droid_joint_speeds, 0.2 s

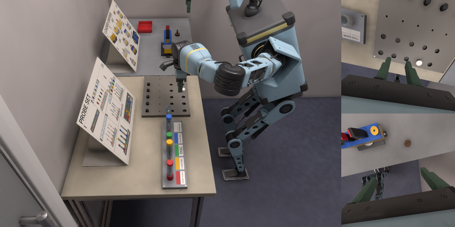R joints 23 110 20 113 114 -96 29, 380 -441 218, 0 0 -100, 0 -100 0, 110. L joints 140 47 -109 115 -77 82 -113, 455 215 101, 1 0 -100, 4 -100 0, 37. Torso joints 404. Base. Camera 516 1237 935, -1 -71 -70, -100 2 0

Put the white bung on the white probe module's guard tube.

[0.01, 0.00, 0.00, 0.00, 0.00, -0.01, 0.00, 0.00, -0.19, -0.52, 0.01, 0.08, -0.11, -0.26, 0.51, 0.67, -0.003, 0.000, 0.000, 0.00]
